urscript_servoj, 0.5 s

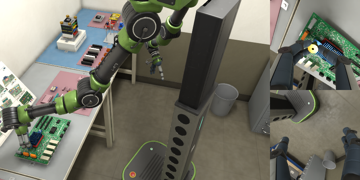R joints 35 19 32 -4 -109 -6, 293 -378 799, -26 18 -95, 83 -46 -31, 126, tips 0 -75 146, 12 74 147, -12 74 147. L joints 46 28 54 31 -80 90, 485 586 942, -13 11 -99, 76 -63 -17, 13, tips 0 13 144, 12 -16 146, -12 -17 146. Torso joints 835. Base. Camera -332 883 2000, 39 -60 -70, -83 -56 2
servoj([0.6139, 0.3322, 0.5580, -0.0653, -1.9036, -0.0995]) # right
rq_move(0) # right
set_thumb([0.000, -0.075, 0.146]) # right
set_index([0.012, 0.074, 0.147]) # right
set_middle([-0.012, 0.074, 0.147]) # right
servoj([0.7951, 0.4807, 0.9449, 0.5351, -1.4023, 1.5653]) # left
rq_move(230) # left
set_thumb([0.000, 0.013, 0.144]) # left
set_index([0.012, -0.016, 0.146]) # left
set_middle([-0.012, -0.017, 0.146]) # left
set_torso([0.835])
set_base([0.000, 0.000, 0.0000])

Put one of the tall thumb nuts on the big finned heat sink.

servoj([0.6125, 0.3320, 0.5593, -0.0645, -1.9051, -0.0978]) # right
servoj([0.7645, 0.6010, 0.7398, 0.2247, -1.8171, 0.4426]) # left
rq_move(255) # left
set_thumb([0.000, -0.009, 0.133]) # left
set_index([0.012, 0.004, 0.137]) # left
set_middle([-0.012, 0.004, 0.136]) # left
set_base([0.000, 0.000, 0.0003])
